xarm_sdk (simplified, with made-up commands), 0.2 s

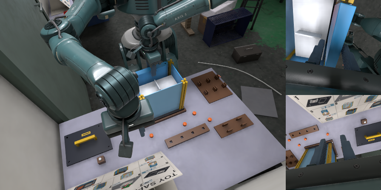R 605 -275 331, 0 0 -100, -6 -100 0, 32. L 303 -106 222, 0 0 -100, -100 0 0, 40. Base. Camera 797 -276 768, -57 13 -81, 35 93 -10
right.set_servo_cartesian([605.4, -275.1, 331.3, -179.9, -0.2, -3.4])
right.set_gripper_position(243)
left.set_servo_cartesian([302.6, -106.1, 222.3, 180.0, 0.1, -89.8])
left.set_gripper_position(306)
base.move(0.0, 0.0, 0.0)

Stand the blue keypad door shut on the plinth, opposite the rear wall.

right.set_servo_cartesian([599.4, -281.9, 323.3, -179.9, -0.2, -0.4])
right.set_gripper_position(267)
left.set_servo_cartesian([302.6, -106.1, 234.3, 180.0, 0.1, -89.8])
base.move(0.1, 0.1, 0.0)
